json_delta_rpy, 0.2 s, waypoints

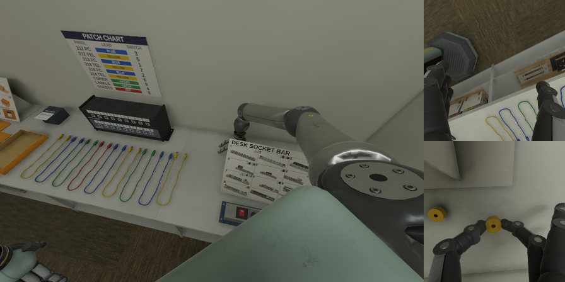R 554 -448 43, 2 3 -100, 67 74 4, 18, tips 0 -20 144, 23 91 139, 0 16 146, -23 93 137. L 401 382 211, -1 -1 -100, 96 26 -1, 126, tips 0 76 145, 23 -74 147, 0 -74 147, -23 -74 147. Base. Head -30 50. Camera 122 -39 838, 56 -32 -77, -50 -87 0

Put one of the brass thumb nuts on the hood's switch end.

{"right": {"position": {"x": 32.1, "y": 36.0, "z": 23.0}, "rotation": {"roll": 0.0, "pitch": 0.1, "yaw": 0.1}, "grip": 0.03, "thumb": {"thumb_x": 0.0, "thumb_y": 20.5, "thumb_z": -8.7}, "index": {"index_x": 0.0, "index_y": -1.9, "index_z": 0.9}, "middle": {"middle_x": 0.0, "middle_y": -30.0, "middle_z": -15.0}, "ring": {"ring_x": 0.0, "ring_y": -6.7, "ring_z": 4.1}}, "left": {"position": {"x": -0.4, "y": -0.2, "z": 0.2}, "rotation": {"roll": -0.1, "pitch": 0.0, "yaw": 0.0}, "index": {"index_x": 0.0, "index_y": -0.1, "index_z": 0.0}, "middle": {"middle_x": 0.0, "middle_y": -0.1, "middle_z": 0.0}, "ring": {"ring_x": 0.0, "ring_y": -0.1, "ring_z": 0.0}}, "base": {"forward": -0.1, "left": -0.1, "turn_left": 0.0}}
